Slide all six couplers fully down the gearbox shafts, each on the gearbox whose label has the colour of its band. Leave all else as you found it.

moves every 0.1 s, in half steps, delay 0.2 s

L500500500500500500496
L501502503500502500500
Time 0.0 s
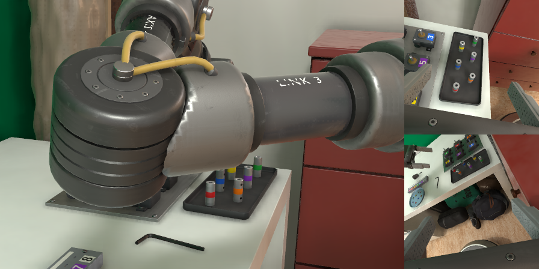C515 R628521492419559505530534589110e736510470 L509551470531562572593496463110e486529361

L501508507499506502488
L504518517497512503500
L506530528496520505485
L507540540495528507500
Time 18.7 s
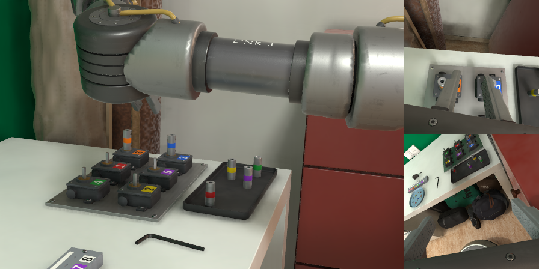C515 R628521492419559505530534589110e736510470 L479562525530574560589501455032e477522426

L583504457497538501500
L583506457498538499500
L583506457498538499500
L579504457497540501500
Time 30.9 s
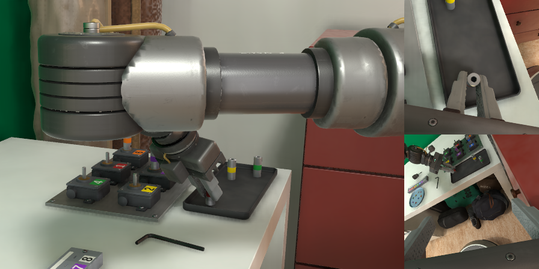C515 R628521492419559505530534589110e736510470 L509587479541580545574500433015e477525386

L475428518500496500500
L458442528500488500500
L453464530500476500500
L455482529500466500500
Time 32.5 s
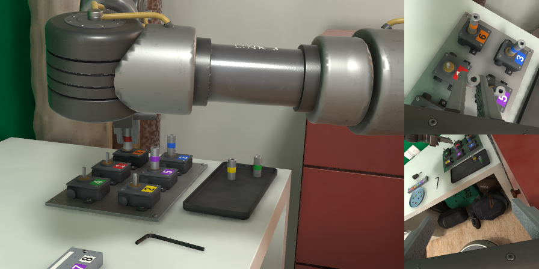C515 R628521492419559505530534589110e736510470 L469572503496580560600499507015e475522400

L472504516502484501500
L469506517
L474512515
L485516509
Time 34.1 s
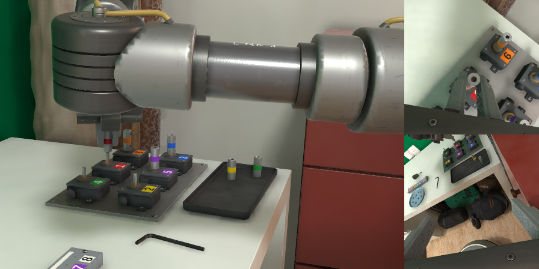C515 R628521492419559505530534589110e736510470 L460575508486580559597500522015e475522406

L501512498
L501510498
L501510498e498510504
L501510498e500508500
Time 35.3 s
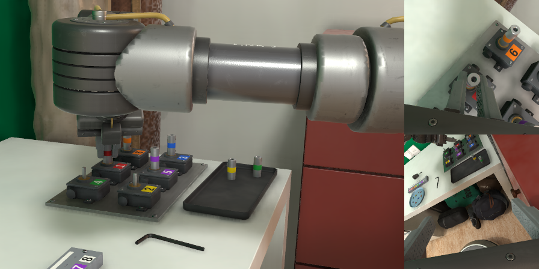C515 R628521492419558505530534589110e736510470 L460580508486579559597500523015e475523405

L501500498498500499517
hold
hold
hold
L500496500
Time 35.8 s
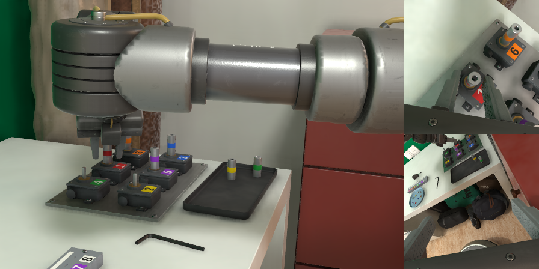C515 R628521492419559505530534589110e736510470 L460581508486580559597500523032e475523405

L500488500
L500474500
L502448501
L508426501500502500500
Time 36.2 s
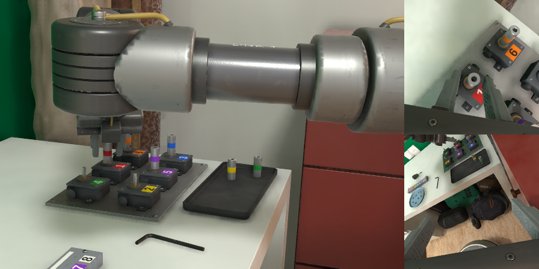C515 R628521492419559505530534589110e736510470 L460579508486580559597500523032e475523406

L532426502500506500500
L552438504500514500500
L556462506500524500500
L550482506500534500500
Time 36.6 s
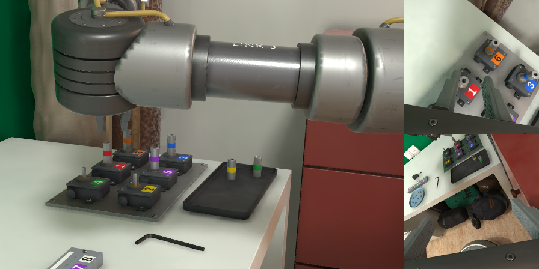C515 R628521492419559505530534589110e736510470 L464566508488579559598500521032e475522407

L552496504503540499500
L560502506503542499500e498508499
L568504504503542499500
L573502507503542499500
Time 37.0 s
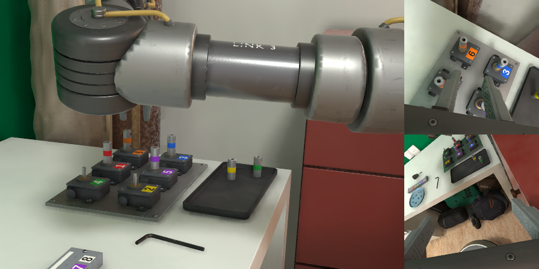C515 R628521492419559505530534589110e736510470 L475563509502579561600500498032e475522408

L576504505503542499500
L576504504501542498500
L576504504501542498500
L575504503503540499500
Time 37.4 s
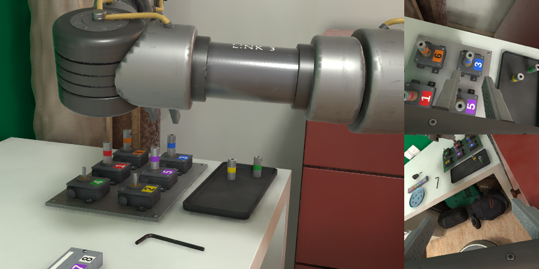C515 R628521492419559505530534589110e736510470 L489563510519578560595500469032e475523409

L560504501503540499500
L550506499503540499500
L554516501501532498500
L564532503500522500500
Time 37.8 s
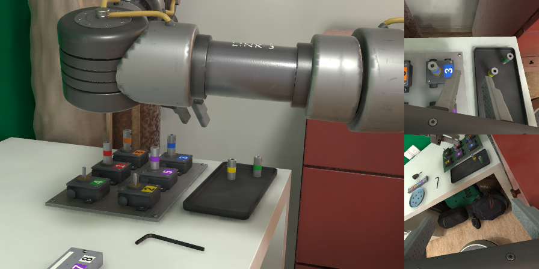C515 R628521492419559505530534589110e736510470 L502564511536577553583500444032e475522413

L565548505
L557558504
L539552501501500498500
L522536500
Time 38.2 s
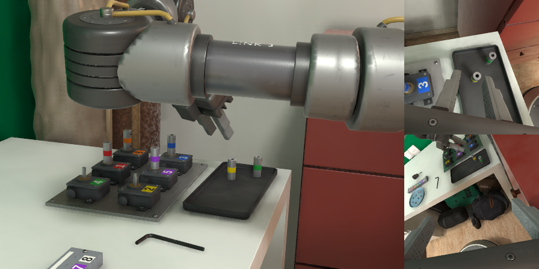C515 R628521492419559505530534589110e736510470 L514571511542577548575500433032e476523417

L509518499
hold
hold
hold
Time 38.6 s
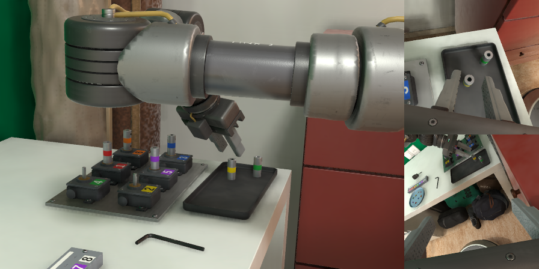C515 R628521492419559505530534589110e736510470 L519578512543577548575500433032e476523417

L501510503
L504522506500500500497
L506536507
L504542506500500500495
L503540503
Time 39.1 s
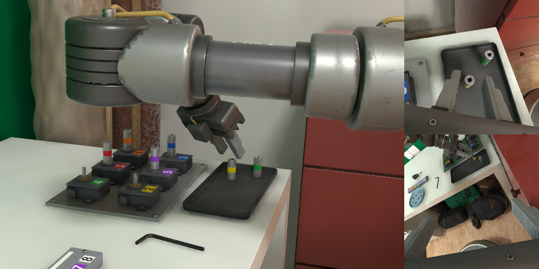C515 R628521492419559505530534589110e736510470 L519580512543577548575500433031e476523418

L502532501
L501518498
hold
hold
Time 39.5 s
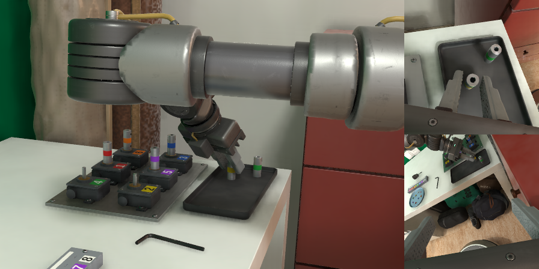C515 R628521492419559505530534589110e736510470 L520588513543577548575499433026e476524419

L500498500500500500474
hold
hold
hold
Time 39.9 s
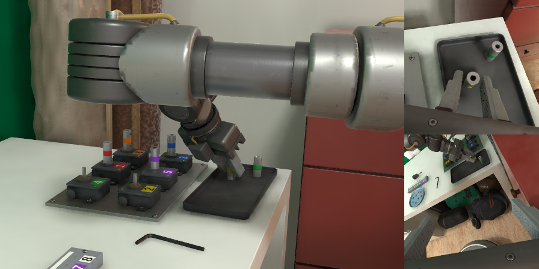C515 R628521492419559505530534589110e736510470 L520589513543577548575499433026e476524419

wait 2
L502498501
L502488501
L500476500
L499452497
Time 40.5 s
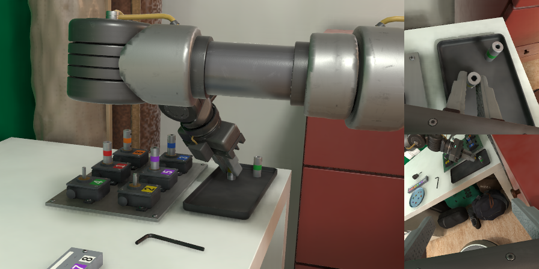C515 R628521492419559505530534589110e736510470 L520588513543577548575499433015e476524419

L496434494
L482428480500496500500e496498474
L466436462500490500500e496498453
L458458454500478500500e494500437
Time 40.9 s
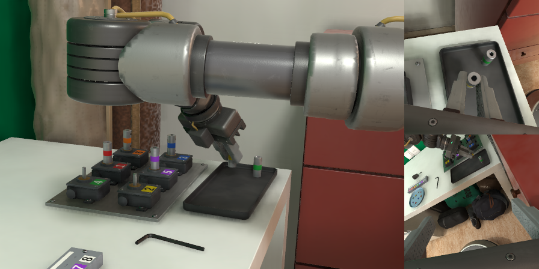C515 R628521492419559505530534589110e736510470 L519580512543577548575500433015e476523418

L455478453500468500500e497500429
L447494445500462500500
L435498436500462500500
L430498428500462500500
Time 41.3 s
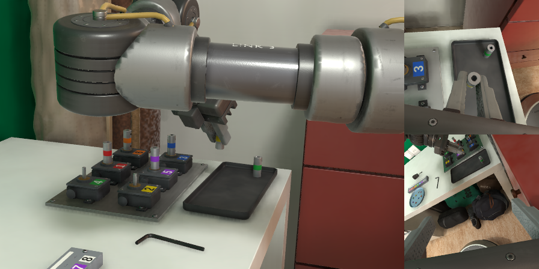C515 R628521492419559505530534589110e736510470 L512571504536577553583500444015e475523407

L431498426500462500500e514504404
L438498435500466500500
L447500445500472500500
L462500460497480501500
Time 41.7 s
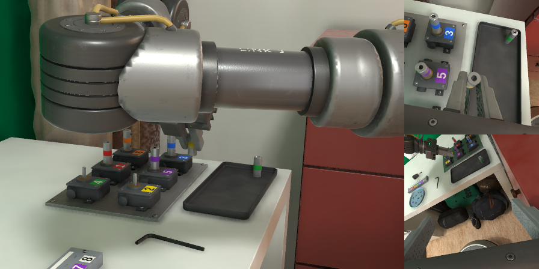C515 R628521492419558505530534589110e736510470 L499571491521576561595500468015e477523388

L476500475499486502500
L489498489
L497498497500498500500
hold
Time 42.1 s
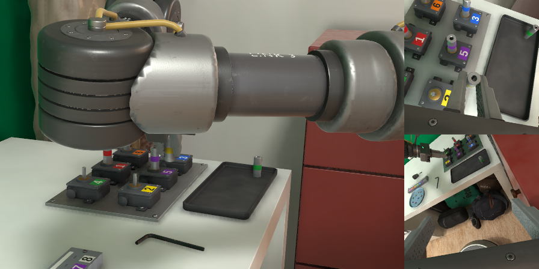C515 R628521492419559505530534589110e736510470 L490571482511577563599500483015e479523377

L500500500
hold
L498500499500498500500
L494500498500494500500
L488500497500488500500
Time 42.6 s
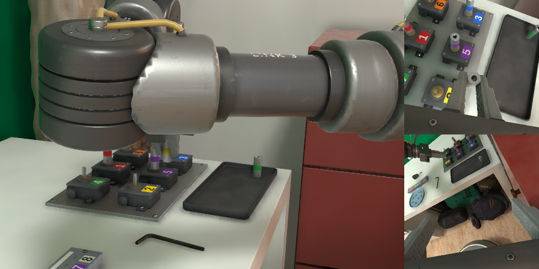C515 R628521492419559505530534589110e736510470 L490571482510577563599500484015e479523377

L480500496500482500500
L473500493500474500500
L465500490500466500500
L464500492500464500500e500502496
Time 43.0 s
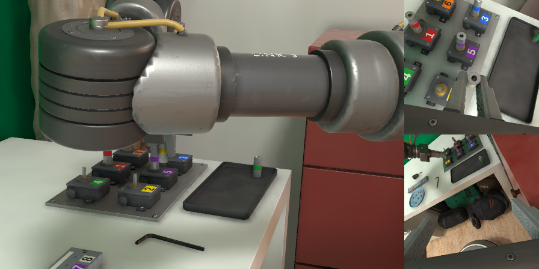C515 R628521492419559505530534589110e736510470 L488571481505577564600500492015e480523376

L468502493502464501500
L473504493502468501500
L477506493500476500500
L481508494500484500500
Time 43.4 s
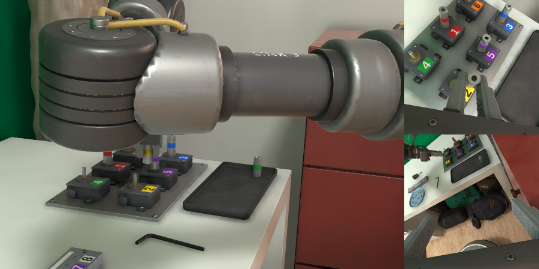C515 R628521492419559505530534589110e736510470 L481571480491577564599500515015e480523375

L486514496
L493514497
hold
hold
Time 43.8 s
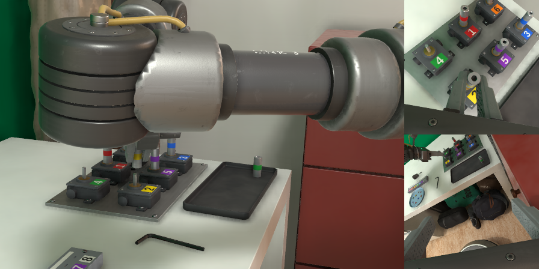C515 R628521492419559505530534589110e736510470 L477573479483576562596500527015e480522375

hold
L500500500
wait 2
L499502502
L499506502
L500510500
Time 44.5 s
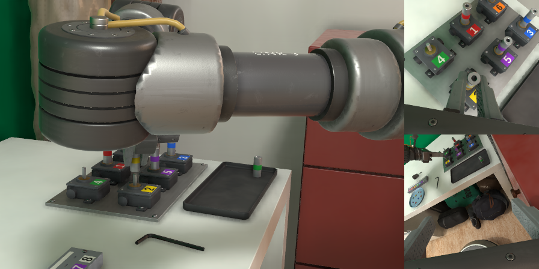C515 R628521492419559505530534589110e736510470 L476574478483576562596500527015e480523375

L500510500
L501510498
L501510498
L501512498
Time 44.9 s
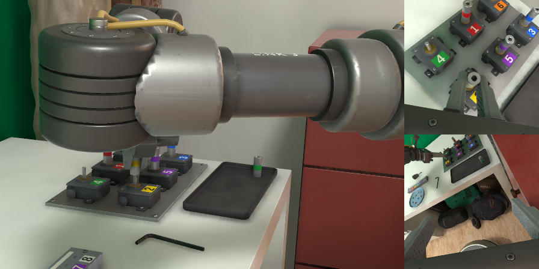C515 R628521492419559505530534589110e736510470 L476576479483576562596500527015e480523375

L501512498
L501510498
L501510498
L501510498
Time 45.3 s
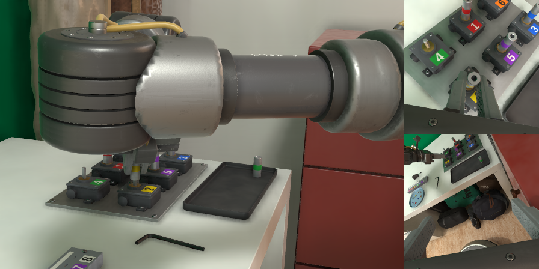C515 R628521492419559505530534589110e736510470 L476578479482576562596500527015e480524375

L501510498
L501510498
L501508498
hold
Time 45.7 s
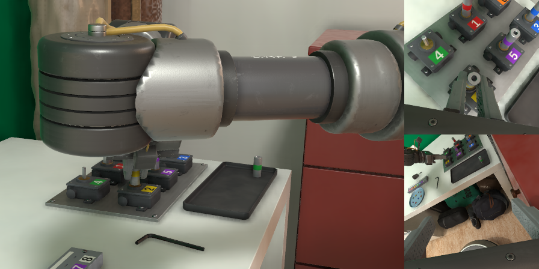C515 R628521492419559505530534589110e736510470 L476580479482576562596500527015e480524375

hold
L501504498498502499513
L501500498498502499517
hold
hold
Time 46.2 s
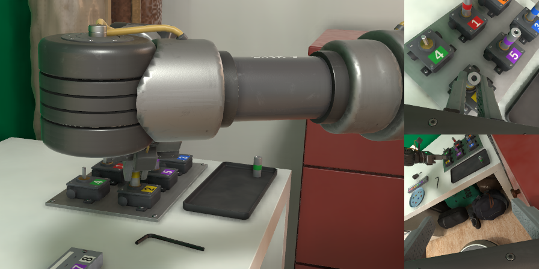C515 R628521492419558505530534589110e736510470 L476580479483576563596500527015e480525374

hold
L500498500
L500490500
L500476500e497500503
L502452501
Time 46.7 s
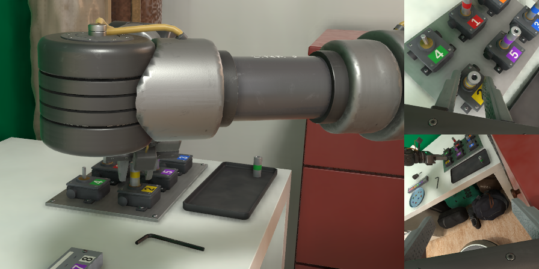C515 R628521492419559505530534589110e736510470 L476581479483576562596500527032e480524374

L507434505
L523426518
L539430531500504500500
L543454533500518500500
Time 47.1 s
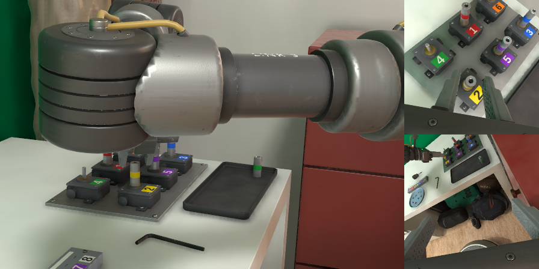C515 R628521492419559505530534589110e736510470 L477572479483576562596500527032e480522375

L537480526500530500500
L534496523500538500500e496512514
L539500525500540500500e494516519
L547502533500540500500
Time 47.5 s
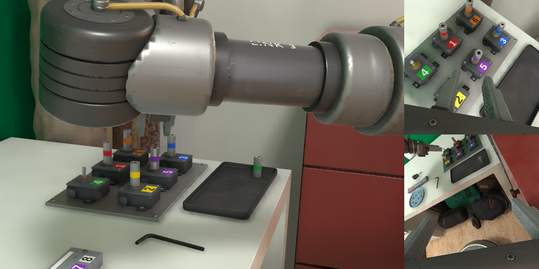C515 R628521492419558505530534589110e736510470 L484562485490576564599500516032e478519382

L556502538500538500500
L559502540500538500500
L559502540500538500500
L559502540500538500500
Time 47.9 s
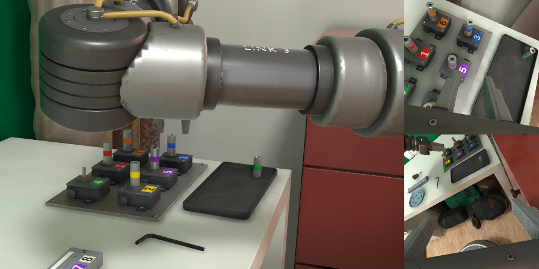C515 R628521492419559505530534589110e736510470 L493563491507577564599500489032e477521387

L559504540500538500500
L559502540500538500500
L558502537500538500500
L555502534500538500500
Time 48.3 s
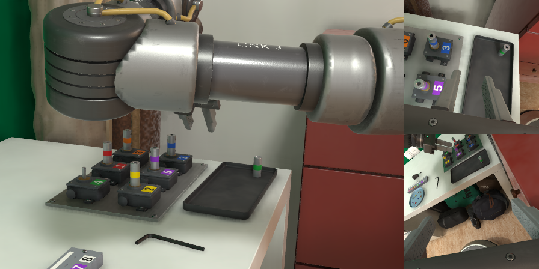C515 R628521492419559505530534589110e736510470 L505563499523577560593500463032e475521398

L552502532501540498500
L542502524501538498500
L535506519500536500500
L543520527500526500500
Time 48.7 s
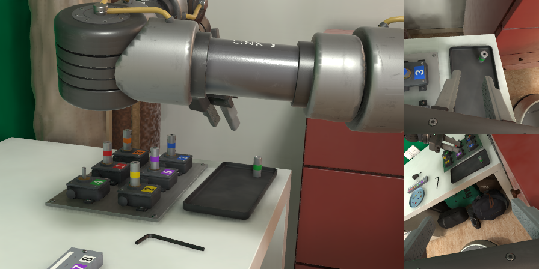C515 R628521492419559505530534589110e736510470 L516564506539577551580500440032e475521411

L555536540500516500500
L553552539
L541558532
L525548519
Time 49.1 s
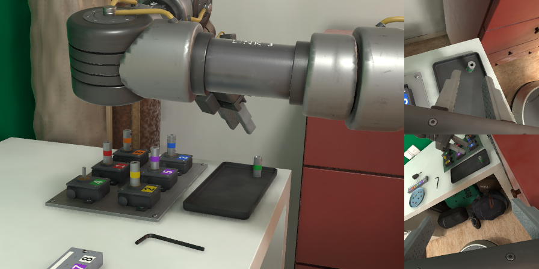C515 R628521492419559505530534589110e736510470 L525568512548577543567500426032e477523422

L513532510
L507514503
L504504502
hold
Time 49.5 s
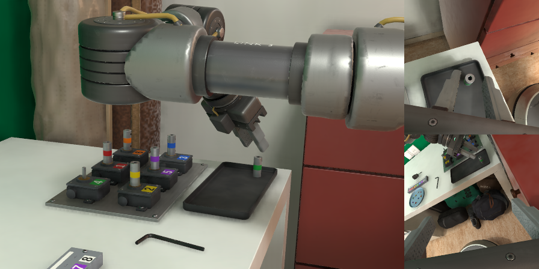C515 R628521492419559505530534589110e736510470 L531577516548577542566500425032e478525428

hold
L502510501
L505522504500500500497
L508536506
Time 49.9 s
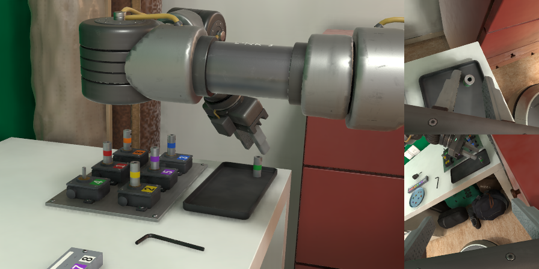C515 R628521492419559505530534589110e736510470 L531578517548577543567500425032e478525428

L506542507
L503542503500500500497
L500532500
L501518498
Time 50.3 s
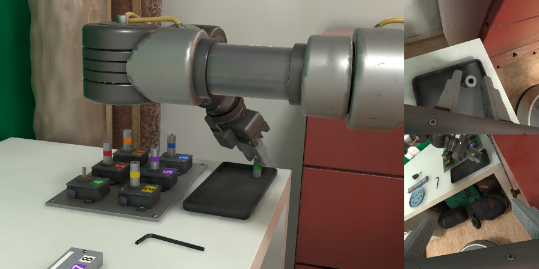C515 R628521492419559505530534589110e736510470 L533585518548577542566500425026e478526430

hold
hold
L500498500500500500474
hold
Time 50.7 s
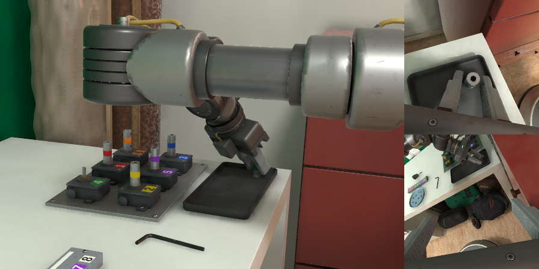C515 R628521492419559505530534589110e736510470 L533589518548577542566500425026e478526430

hold
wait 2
L500488500
L500474500
L500448500
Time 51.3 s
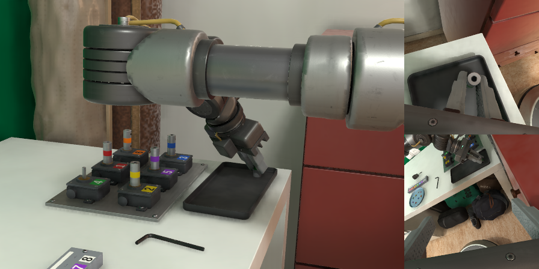C515 R628521492419559505530534589110e736510470 L533588518548577542566500425015e478526430

L497428497
L478416491
L455420479500498500500
L435444473500486500500
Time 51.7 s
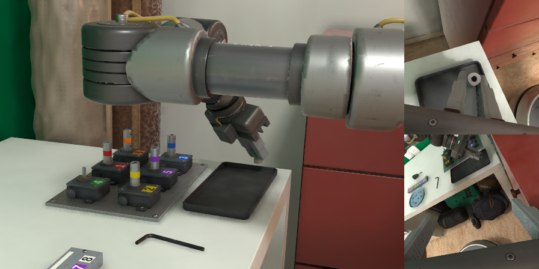C515 R628521492419559505530534589110e736510470 L532579518548577543566500425015e478525429

L424474470500474500500
L411492465500470500500e486494425
L398498458500470500500e493496419
L391498455500470500500e496496420
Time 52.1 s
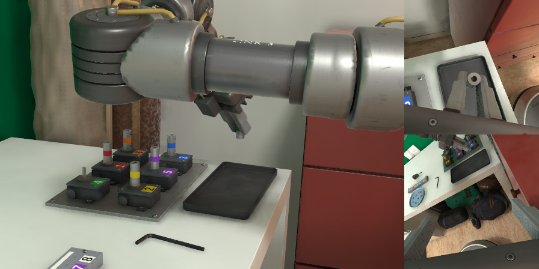C515 R628521492419558505530534589110e736510470 L521568513544577547573500432015e476522420

L389500454500472500500
L391500455500472500500
L391500455499472502500
L391500455499470502500
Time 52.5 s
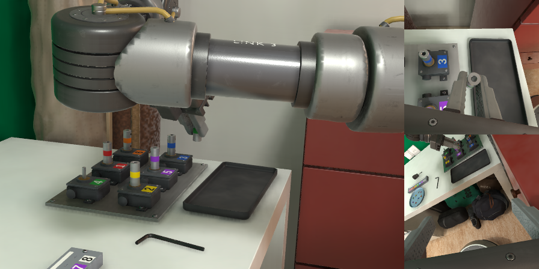C515 R628521492419558505530534589110e736510470 L500568504534576555585500448015e475521404

L391500455499472502500e504498450
L391500455500472500500e505500457
L397500457500472500500e506500466
L424500469500472500500
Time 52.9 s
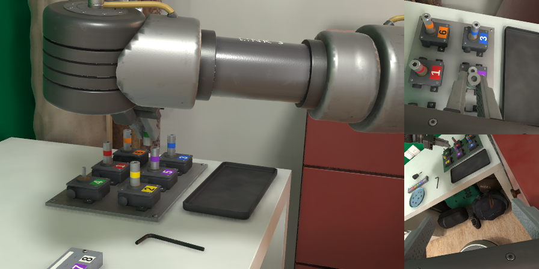C515 R628521492419558505530534589110e736510470 L478568495522577560594500465015e476519393

L456498482499476502500
L467502486499484502500
L467506486
L465516485
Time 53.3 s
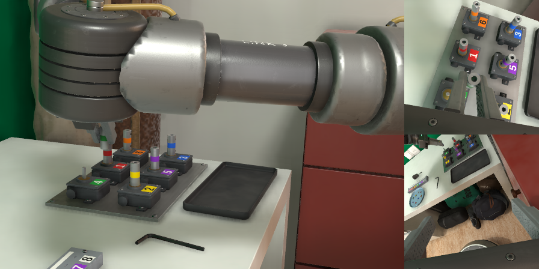C515 R628521492419559505530534589110e736510470 L462568489511577563599500483015e477519387

L470524488
L482526490
L493524495
L499516497
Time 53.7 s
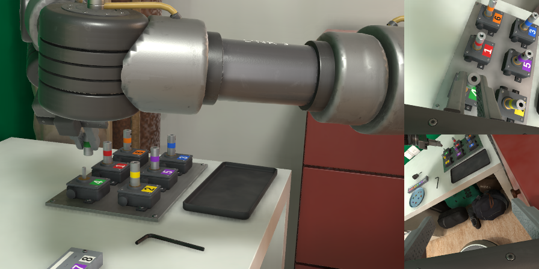C515 R628521492419559505530534589110e736510470 L455571486509577563599500486015e477519386

L500506500
hold
hold
hold
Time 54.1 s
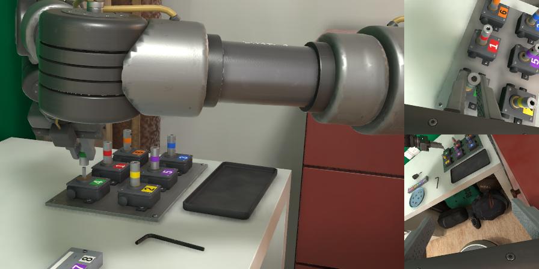C515 R628521492419559505530534589110e736510470 L454574485509577563599500486015e477520386

L500500500
L500504500
L500508500
L500510500
L500510500
L500510500
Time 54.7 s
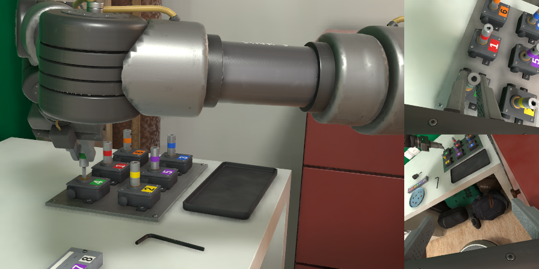C515 R628521492419559505530534589110e736510470 L454575485509577563599500486015e477520386

L500510500
L501510498
L501510498
L500510500
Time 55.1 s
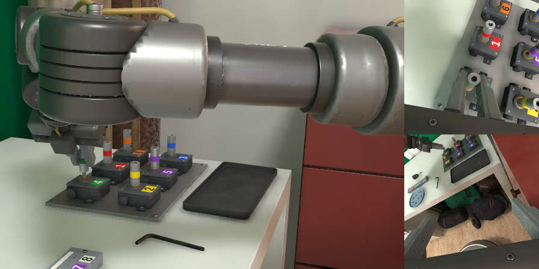C515 R628521492419559505530534589110e736510470 L454578485509577563599500486015e477521386

L500510500
L500508500
L501510498
L501508498
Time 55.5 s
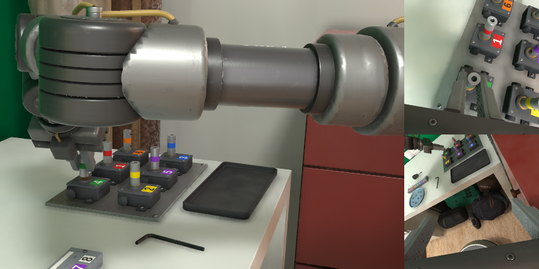C515 R628521492419559505530534589110e736510470 L454580485509577563599500486015e477521386

hold
hold
L500502500500500500513
L500500500500500500517
hold
